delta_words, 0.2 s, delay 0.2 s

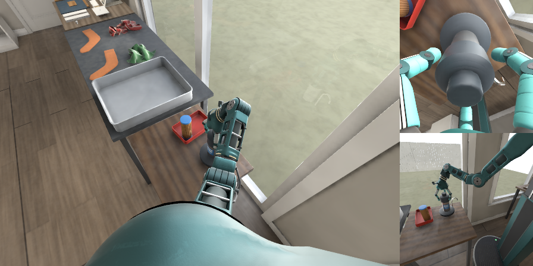R 75 710 476, 1 100 0, 78 0 -63, 86, tips 0 -51 152, 44 25 152, -45 26 153. Base. Head -14 55. Camera 875, 0 82 57, 100 0 0

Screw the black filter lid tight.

R away 1 ccw 49 close 3t500503500i498499500m502499500 B500500500
